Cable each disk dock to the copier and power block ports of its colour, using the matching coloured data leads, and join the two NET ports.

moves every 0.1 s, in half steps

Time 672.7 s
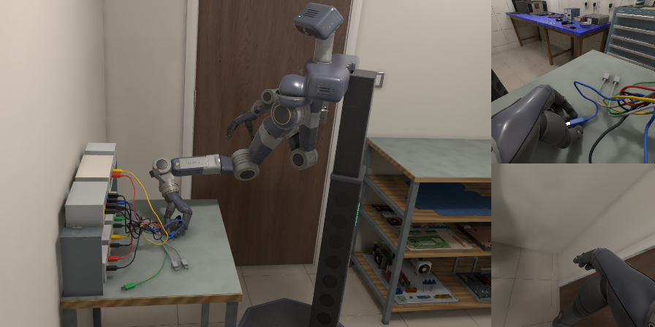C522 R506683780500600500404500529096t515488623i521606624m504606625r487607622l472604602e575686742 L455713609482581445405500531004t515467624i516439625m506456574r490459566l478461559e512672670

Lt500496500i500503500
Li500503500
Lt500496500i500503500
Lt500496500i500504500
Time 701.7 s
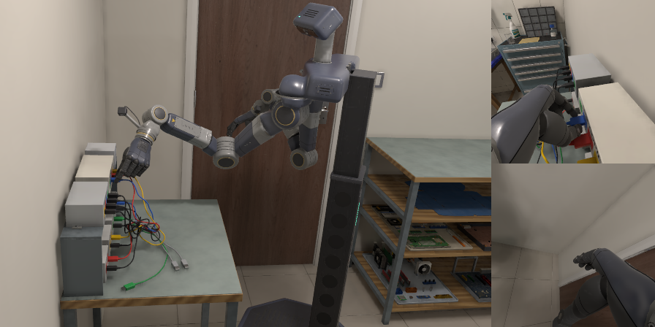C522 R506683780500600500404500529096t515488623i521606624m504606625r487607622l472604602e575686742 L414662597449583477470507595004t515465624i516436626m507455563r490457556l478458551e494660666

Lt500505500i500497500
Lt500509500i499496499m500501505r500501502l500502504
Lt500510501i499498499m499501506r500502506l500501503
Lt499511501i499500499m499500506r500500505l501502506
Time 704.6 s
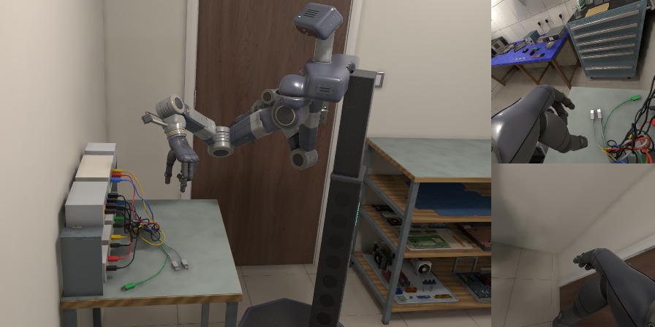C522 R506683780500600500404500529096t515488623i521606624m504606625r487607622l472604602e575686742 L459659589483597482427500568050t515493626i517410628m504446607r490460566l479461560e488651669

Lt501525497i506478497m501443529
Li506490497m502462508
Lm502480500
hold
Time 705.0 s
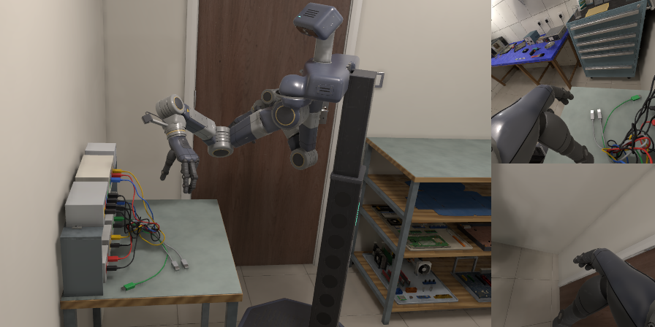C522 R506683780500600500404500529096t515488623i521606624m504606625r487607622l472604602e575686742 L459659589483597482427500568096t515511623i523395624m506396625r490460566l479461560e488651669

L503500499500496500500t500496501i501507501m500506500
L507506494503484499500t500488501i500516501m500512500e486476503
L509512488505470498500t499485501i500515501m500512500e474454507
L512518485505466498500t499488500i500512500m500512500e470448502
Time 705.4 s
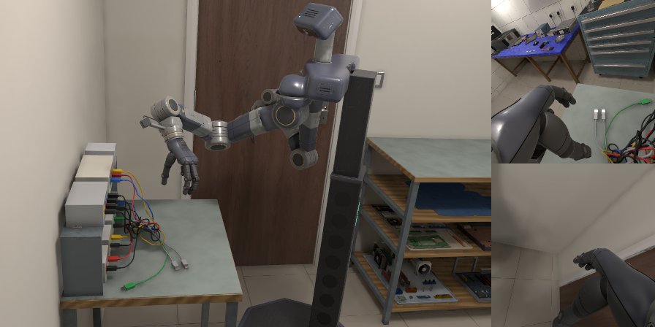C522 R506683780500600500404500529096t515488623i521606624m504606625r487607622l472604602e575686742 L460661587487598482417499555075t515499625i524410625m506407625r490460566l479461560e485646670

L516524480506464496500t500489500i500512500m500512500e471452492
L517528476506464496500t500488500i500512500m500512500e475468476
L520532473505464498500t500488500i500512500m500512500e476474468
L524538468507464498500t500489500i500512500m500512500e475474463
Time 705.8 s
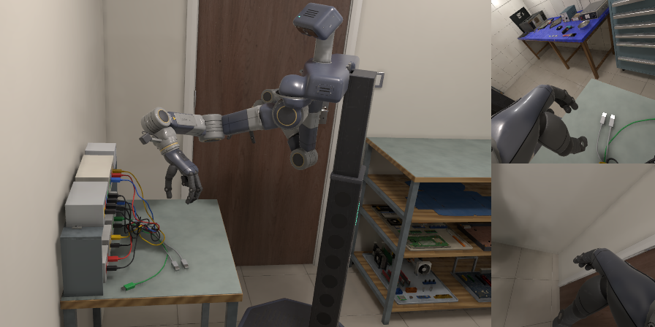C522 R506683780500600500404500529096t515488623i521606624m504606625r487607622l472604602e575686742 L464667582494598483406500534051t515487625i524423625m506420625r490460566l479461560e479638665

L525542467507464498500t500490500i500512500m500512500e479484454
L523546468506466500500t500490500i500505500m500511500e483496447
L522548470506466500500t500490500i500505500m500505500e487500444
L519550471506464500500t500496500m500504500e485486443
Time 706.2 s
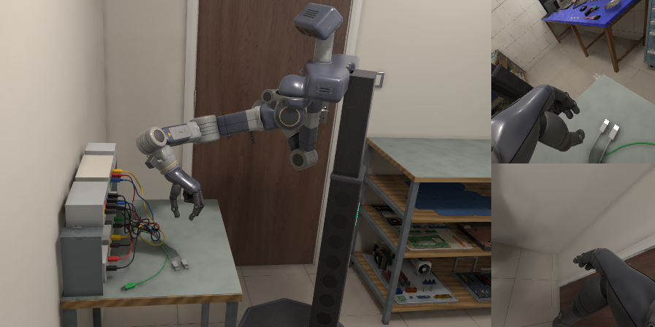C522 R506683780500600500404500529096t515488623i521606624m504606625r487607622l472604602e574686742 L469679574499599488400500503025t515474625i524433625m506433625r490460566l479461560e475636654

L514552473506464500500t500500499i500501500m500501500e485480441
L505554481506464500500t500494498i499504499m500505499r500500499l500500499e492490440
L499554487506464502500t500499500i500501500m501500500r499500500l500499500
L499550491506466502500t501492499i500504499m500503499r500500499l500500499
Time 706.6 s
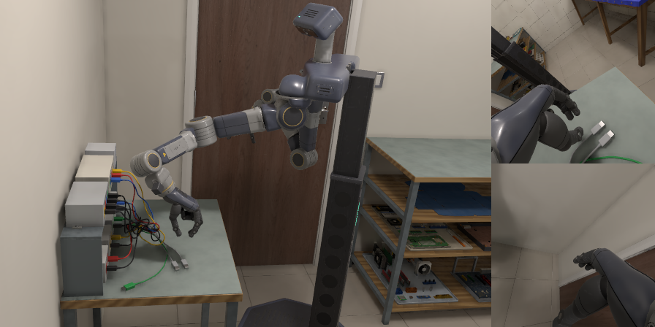C522 R506683780500600500404500529096t515488623i521606624m504606625r487607622l472604602e574686742 L469691570502600493403500475020t515471624i523436625m506436625r490460566l479461559e473633640

L500546494508466503500t501486496i499507498m500506497r500500497l500500498
L500538496505472504500t500501500i500498500m500499500r500500501l500500501
L501532498503480503500i500496501r500500501l500500501
L502524501t499509503
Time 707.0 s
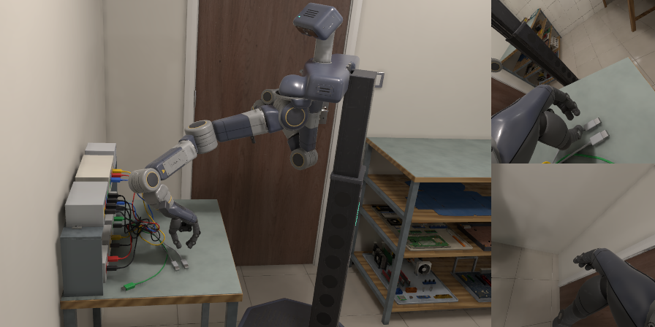C522 R506683780500600500404500529096t515488623i521606624m504606625r487607622l472604602e575686742 L469700570501600497410500457018t515469623i523436625m506436625r490460566l478461560e474635630

L504518501
L504510501
hold
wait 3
L502496501
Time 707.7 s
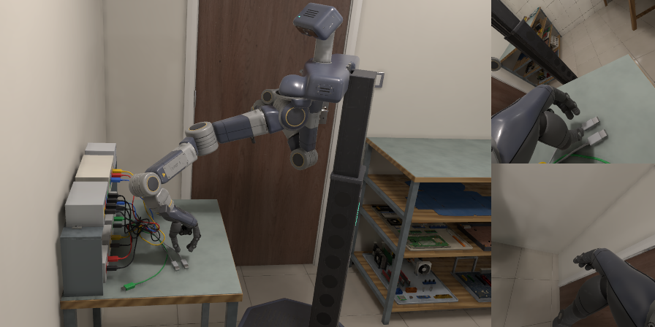C522 R506683780500600500404500529096t515488623i521606624m504606625r487607622l472604602e574686742 L469702570501600497409500458021t515471625i523435625m506435625r490460566l478461560e475636629

hold
L502496501
hold
hold
hold
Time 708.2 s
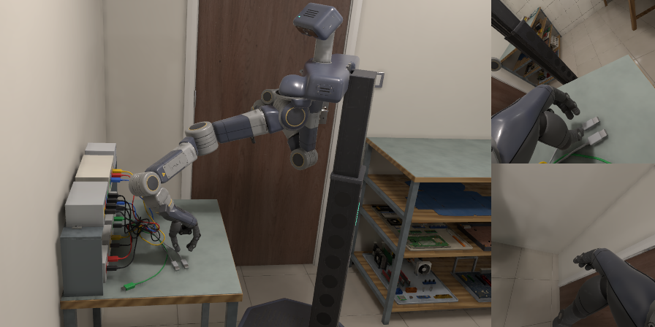C522 R506683780500600500404500529096t515488623i521606624m504606625r487607622l472604602e574686742 L469702570501600497409500458021t515471625i523435625m506435625r490460566l478461560e475636629

L506514502500496500500
L508530503
L508540503500496500500e506510489
L506542502500496500500
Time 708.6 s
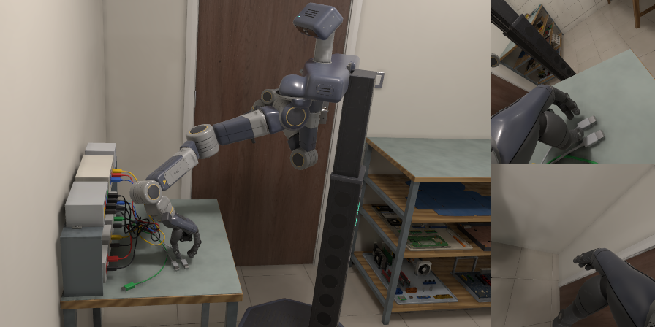C522 R506683780500600500404500529096t515488623i521606624m504606625r487607622l472604602e575686742 L470707570501600497411500455021t515471625i523435625m506435625r490460566l478461560e475637627

L504534501
L502522501
L501510503
Lt500501500
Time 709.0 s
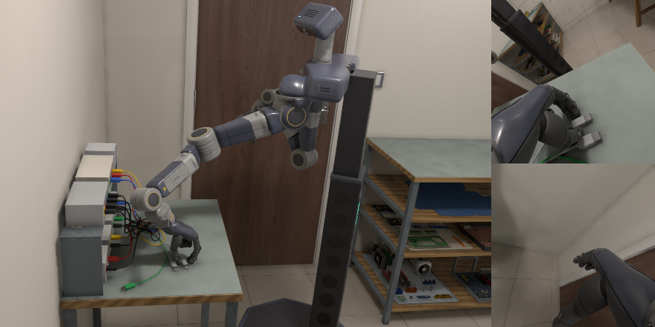C522 R506683780500600500404500529096t515488623i521606624m504606625r487607622l472604602e575686742 L470713570501600497411500454021t515471625i523435625m506435625r490460566l478461560e477640626

hold
hold
L503500499t500495500i500505500m500504500
L501498496
Lt500495500i500505500m500504500
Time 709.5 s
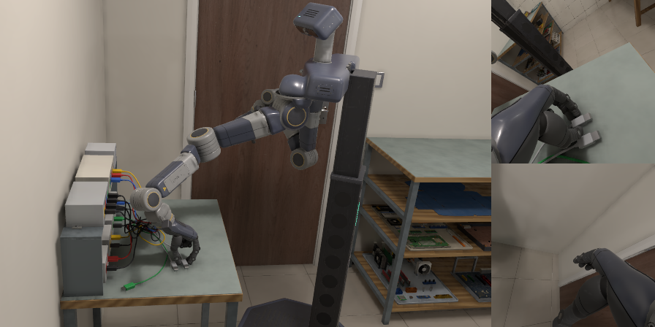C522 R506683780500600500404500529096t515488623i521606624m504606625r487607622l472604602e575686742 L470713570501600497411500454016t515469625i523438625m506438625r490460566l478461560e477639625

Lt500494500i500505500m500504500
Lt501494500i500505500m500505500
Lt501497499i500501500m500501500
Lt501493498i500502499m500501499r500500499l500500499
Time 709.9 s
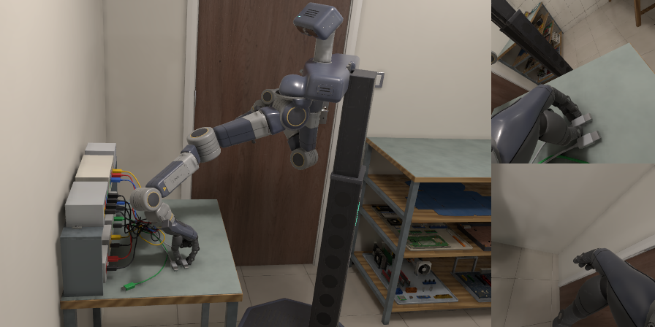C522 R506683780500600500404500529096t515488623i521606624m504606625r487607622l472604602e575686742 L470713569501600497411500454012t514468626i524441626m507440626r490460566l478461560e477639625

Lt502488496i499504498m499503498r500500497l501500497
Lt502484494i499507497m499506497
L503494503t503477491i498510496m499510495r500500497
L503490503500502500500t503476491i498512496m500511495r500500497l501500498
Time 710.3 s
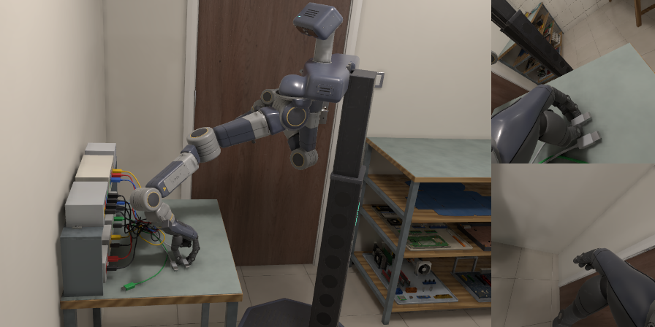C522 R506683780500600500404500529096t515488623i521606624m504606625r487607622l472604602e575686742 L470712570501600497411500454010t515465624i524441625m506440625r490460563l479461557e477639625

L500484504500512500500i498513495l501500498
L502480507500524500500r500500497l500500498
L504476508498532499500r500500497l500500498
L505472510498534499500l500500498e494500556
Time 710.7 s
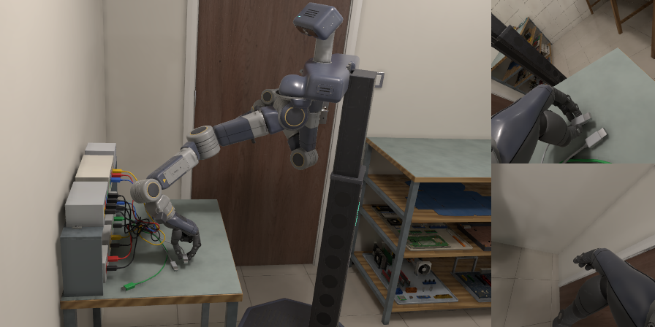C522 R506683780500600500404500529096t515488623i521606624m504606625r487607622l472604602e575686742 L470708571501600496404500472009t515465624i525442625m507440625r490460559l479461554e476640632

L503468514500536500500
L505464517500536500500r500499498l500499498
L508462520498536499500
L506462525498536499500
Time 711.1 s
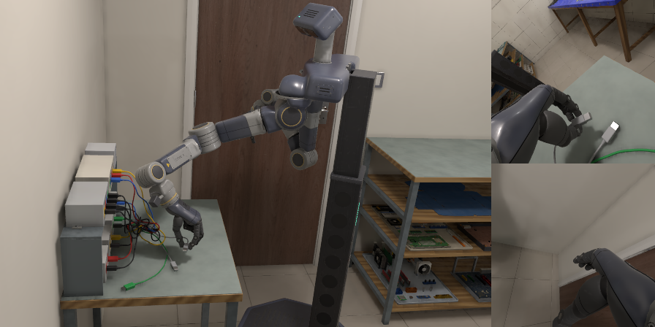C522 R506683780500600500404500529096t515488623i521606624m504606625r487607622l472604602e574686742 L471700575500600496400500500009t515465624i525442625m507440625r491460557l479460552e476641646

L504462529498536499500r499499499l500499499
L503464531500536500500e514500567
L505466534501536498500e516498566
L502466535499536497500r500498499l500499500
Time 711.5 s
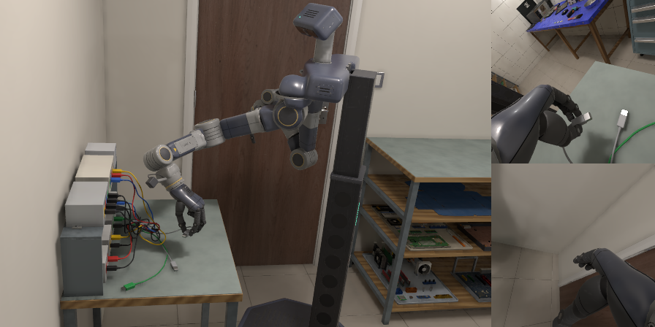C522 R506683780500600500404500529096t515488623i521606624m504606625r487607622l472604602e574686742 L471692582499600496404500528009t515465624i525442625m507440625r490459556l478459551e479641661

L500468536498534499500
L498470535500534500500
L493472536501536498500
L491472537499536497500
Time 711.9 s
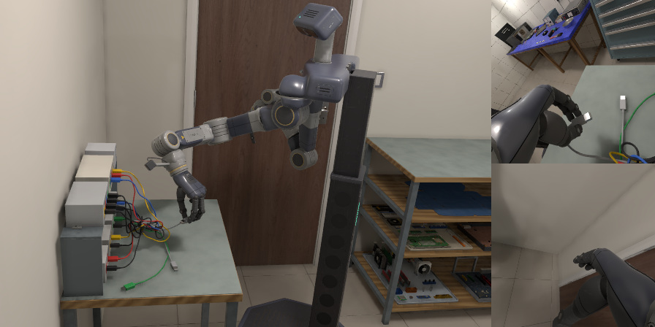C522 R506683780500600500404500529096t515488623i521606624m504606625r487607622l472604602e574687742 L469686590499600496416501553009t515465624i525442625m507440625r490457556l478458551e485643674

L488474538498536499500e531498550
L486476538500536500500
L486476538501534498500
L484478537500536500500
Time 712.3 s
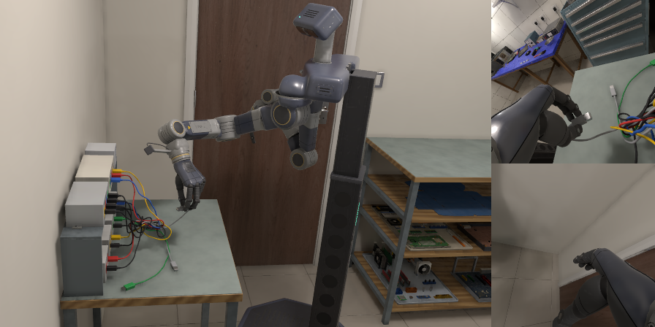C522 R506683780500600500404500529096t515488623i521606624m504606625r487607622l472604602e574687742 L466680599498600496433502575009t515465624i525442625m507440625r490457556l478458551e492643684

L484480537500536500500
L483480534498536499500
L484482531499536497500e531496531
L488484527501534498500
